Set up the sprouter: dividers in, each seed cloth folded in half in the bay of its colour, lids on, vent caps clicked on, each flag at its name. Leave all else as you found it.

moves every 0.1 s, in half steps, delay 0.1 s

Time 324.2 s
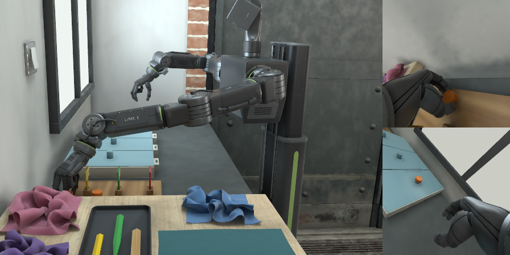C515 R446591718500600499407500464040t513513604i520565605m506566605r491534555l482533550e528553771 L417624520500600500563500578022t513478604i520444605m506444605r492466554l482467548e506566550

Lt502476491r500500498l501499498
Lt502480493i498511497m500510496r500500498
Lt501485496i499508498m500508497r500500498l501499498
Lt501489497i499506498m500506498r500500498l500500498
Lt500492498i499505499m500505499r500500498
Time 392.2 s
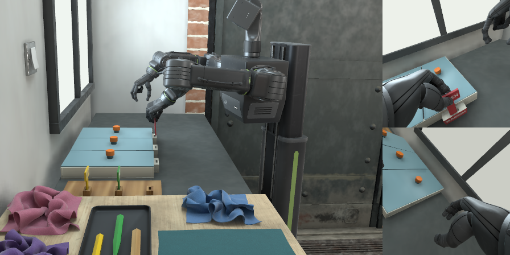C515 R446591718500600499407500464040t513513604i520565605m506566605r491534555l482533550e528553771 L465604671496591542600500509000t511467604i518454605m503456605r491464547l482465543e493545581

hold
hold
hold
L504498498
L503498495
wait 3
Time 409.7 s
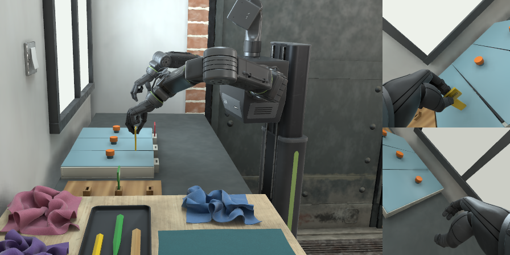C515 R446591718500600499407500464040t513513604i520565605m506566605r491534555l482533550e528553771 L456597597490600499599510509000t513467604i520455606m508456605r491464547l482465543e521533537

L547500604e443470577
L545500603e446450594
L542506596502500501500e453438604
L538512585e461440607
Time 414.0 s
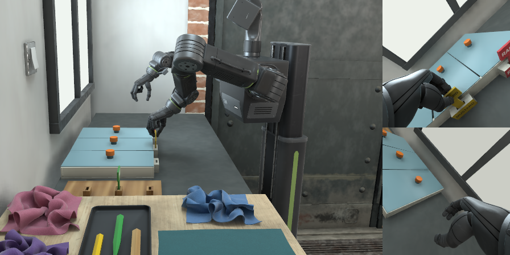C515 R446591718500600499407500464040t513513604i520565605m506566605r491534555l482533550e528553771 L470609630490599499599510508000t514467604i522455605m508455605r491464547l482465543e501527568

L503510500
L503508500
L501506498
hold
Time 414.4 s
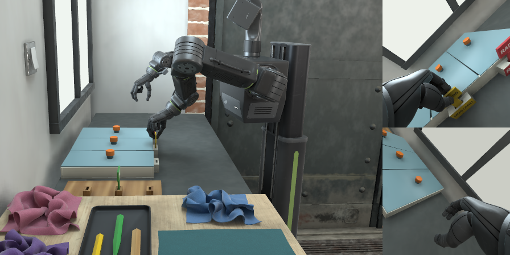C515 R446591718500600499407500464040t513513604i520565605m506566605r491534555l482533550e528553771 L470611630490599499599510508000t514467604i522455605m508455605r491464547l482465543e500529568

L501506498
hold
hold
L504502498t501485494i498506498m497510494
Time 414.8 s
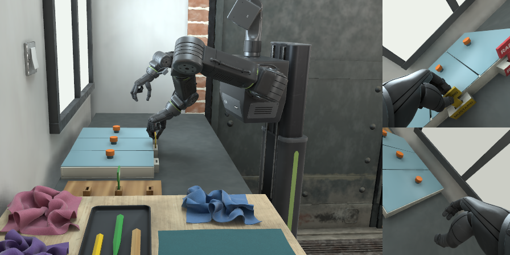C515 R446591718500600499407500464040t513513604i520565605m506566605r491534555l482533550e528553771 L469611630490599499599510508000t514467604i521455605m508455605r491464547l482465543e500529568

L504500498t500495498i499502499m499503498
L503498500t500501500i500499500m500499500
L503496500t500501500i500499500e501492506
L503494500t500501500i500498500m500498500
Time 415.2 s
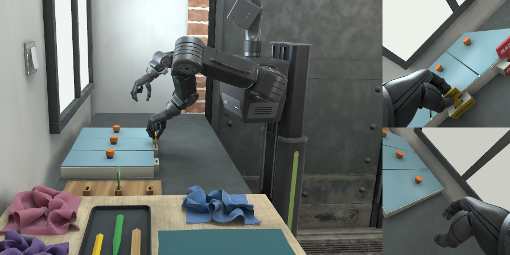C515 R446591718500600499407500464040t513513604i520565605m506566605r491534555l482533550e528553771 L470611630490599499599510508003t514469604i522454605m507454605r491464547l482465543e500529568

L504492498t500502500i500498500m500498500
Lt500505500i500494500m501493500r500501501l500500501
Lt499511500i500489500m500488500
L501498498i499489500m499489500r500500504l500502504
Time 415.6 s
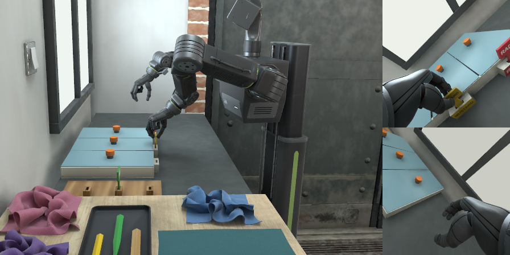C515 R446591718500600499407500464040t513513604i520565605m506566605r491534555l482533550e528553771 L470610630490599499599510508011t514472604i522449605m508449605r491465547l481465543e500527568

Lm498493500r500501503l500501503
Li499497500r500501506l501501505
Lm499499500
R503494500 L503494500m499500500r500501504l501501502
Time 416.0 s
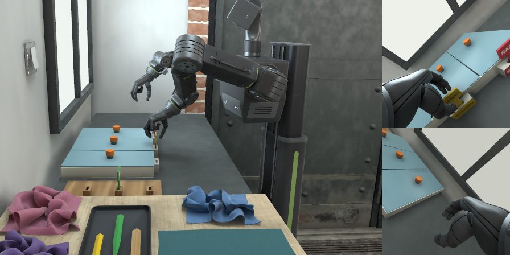C515 R446591718500600499407500464040t513513604i520565605m506566605r491534555l482533550e528553771 L470610630490599499599510508028t513481604i521440605m506440605r491466552l482467548e500527568

R503480500e497484500 L503480500r500500502l500500501e500482503
R503462500e497466500 L501462498l500500501e500464503
R504446498e496450499 L501446498e500448500
R504440498e496444499 L504442498e499444502
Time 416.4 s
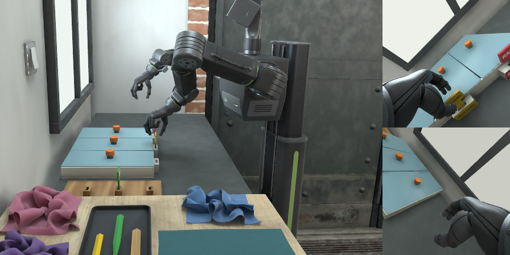C515 R446587718500600499407500464040t513513604i520565605m506566605r491534555l482533550e528551771 L470606630490599499599510508028t513481604i520440605m505440605r491466555l482467550e501525568

R502444497e497442500 L504446498e498446503
R501458498e497454500 L503460500e498460503
hold
hold
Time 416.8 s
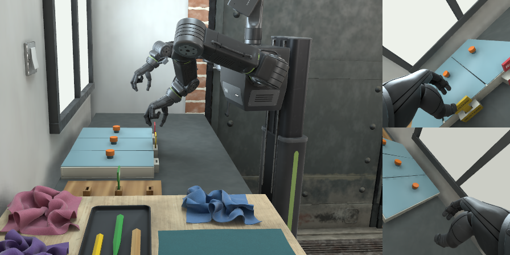C515 R446579718500600499407500464040t513513604i520565605m506566605r491534555l482533550e528541771 L470598630490599499599510508028t513481604i520440605m505440605r491466555l482467550e500516568

L501498498
hold
hold
L501498488
L499498477
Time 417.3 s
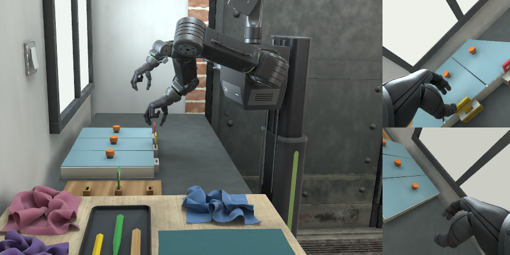C515 R446579718500600499407500464040t513513604i520565605m506566605r491534555l482533550e528540771 L470598630490599499599510508028t513481604i520440605m505440605r491466555l482467550e500515568

L496498460
L494498449502500501500
L491500433
L487500418504500501500e542496427
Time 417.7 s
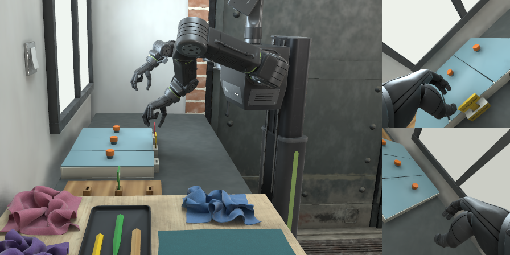C515 R446579718500600499407500464040t513513604i520565605m506566605r491534555l482533550e528540771 L468597624490599499599510508028t513481604i520440605m505440605r491466555l482467550e503515563

L486500402e554500413
L485500394504500501500e566520397
L484500388504500501500e576540389
L482500387504500501500e585560386
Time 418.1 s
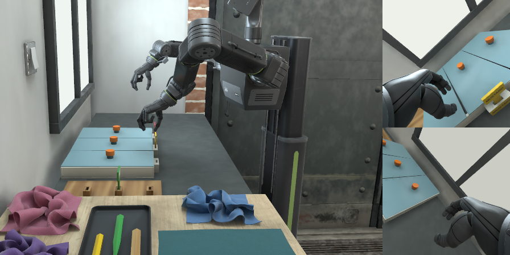C515 R446579718500600499407500464040t513513604i520565605m506566605r491534555l482533550e528540771 L466598608489599502599510508028t513481604i520440605m505440605r491466555l482467550e511515549

L483502385504498501500e589560399
L482500387504498501500e590556414
L483502385504498501500e587544432
L482500387504500501500e586532444
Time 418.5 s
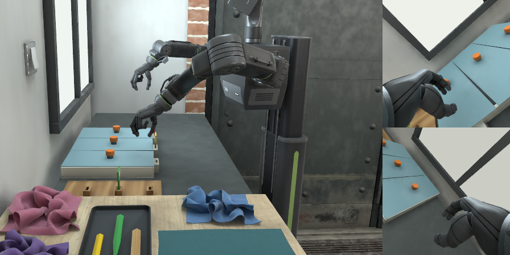C515 R446578718500600499407500464040t513513604i520565605m506566605r491534555l482533550e528540771 L462598589490599505599510509028t513481604i520440605m505440605r491466555l482467550e526525531

L483500385504500501500e582532453
L482500387504500501500e573526463
L482500387e561520472
L482500387504498501500e555522478
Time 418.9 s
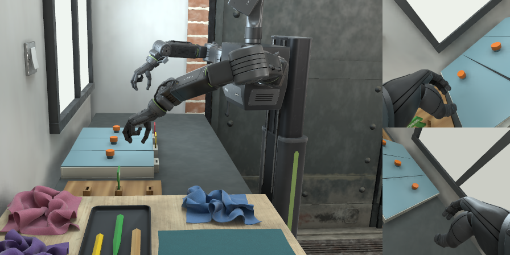C515 R446578718500600499407500464040t513513604i520565605m506566605r491534555l482533550e528540771 L459598570490599507599510509028t513481604i520440605m505440605r491466555l482467550e540530523

L482500387
L484500388504500501500
L482500387503500502500
L482500390503500502500e519514494
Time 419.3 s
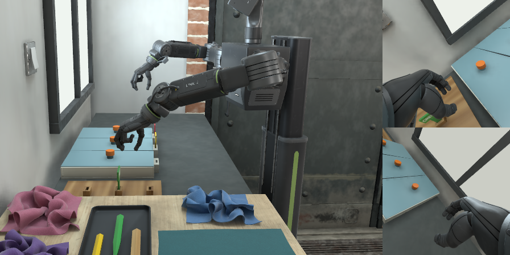C515 R446578718500600499407500464040t513513604i520565605m506566605r491534555l482533550e528540771 L456599551490599510599509509028t513481604i520440605m505440605r491466555l482467550e548533520

L482502394503498502500
L487508405
L489520429502500501500
L493532454502500501500
